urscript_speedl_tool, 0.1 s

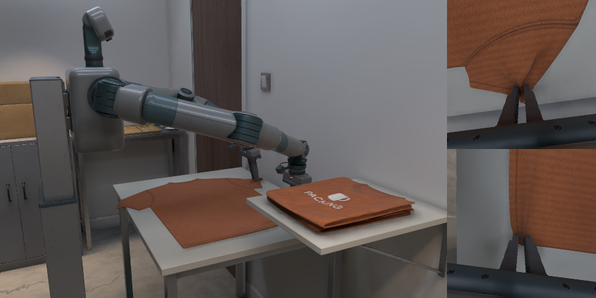R 274 596 1439, 1 100 -1, -41 1 91, 14. L 153 594 1903, 20 98 9, -41 0 91, 13. Base. Camera 1411, 0 23 97, 100 1 0

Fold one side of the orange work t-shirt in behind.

speedl(in_tool([-0.001, 0.009, -0.001, -0.07, 0.04, 0.00]), a=5) # right
rq_move(238) # right
speedl(in_tool([0.009, 0.003, -0.002, 0.03, 0.07, 0.01]), a=5) # left
rq_move(237) # left
set_base([0.000, 0.000, 0.00])
